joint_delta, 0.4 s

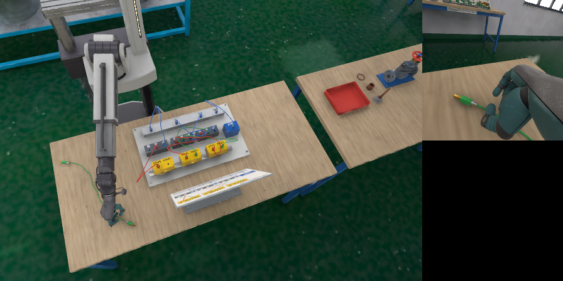R joints 16 71 136 2 -26 36, 761 -171 834, 32 31 -90, 71 -70 1, 3, tips 17 32 104, 18 64 104, 6 37 87, -9 31 78, -18 32 70. Torso joints 705. Base. Camera 1108 41 2276, -38 23 -90, 36 93 9

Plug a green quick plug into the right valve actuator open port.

R496496506497503504501t500500500i500500500m500500500r500500499l500500501 B500500500
